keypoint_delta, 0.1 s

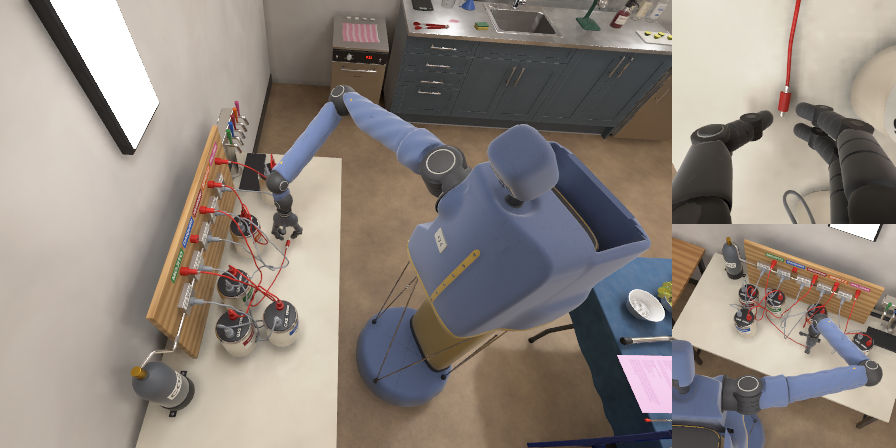R -149 1392 890, 1 100 -1, -100 1 8, 28, tips 0 -26 176, 15 24 178, -15 24 178. Base. Camera 1460, 5 82 57, 100 -6 0

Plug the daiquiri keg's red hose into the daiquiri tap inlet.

R499502498505501499496501501t500500500i500500500m500500500 B500500500
